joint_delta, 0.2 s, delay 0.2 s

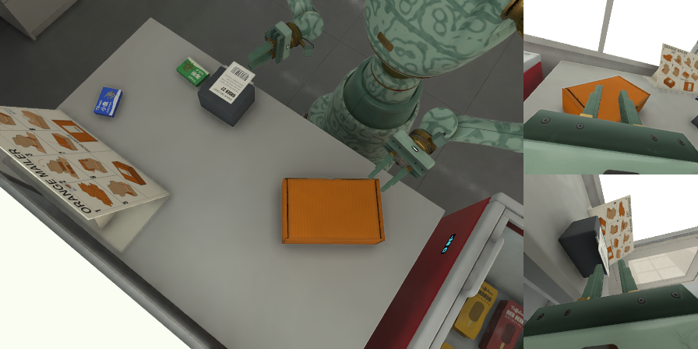R joints 52 43 -109 110 -28 -99 58, 467 -170 88, 99 11 2, -2 0 100, 27. L joints -18 47 -25 132 -44 -61 110, 411 300 139, 99 14 -9, 14 -99 3, 30. Torso joints 356. Base. Camera 794 365 970, -18 -26 -95, -84 54 1

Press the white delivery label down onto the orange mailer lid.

R521470501441511536511500 L499501501502500499500500 T499
